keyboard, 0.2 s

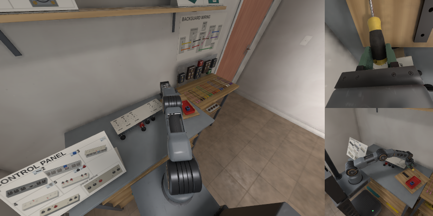R 28 667 787, 4 96 27, 36 24 -90, 33. Base. Camera 750, 0 71 71, 100 0 0

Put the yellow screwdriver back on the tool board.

> a11 f27 w3 k1 j2 x1
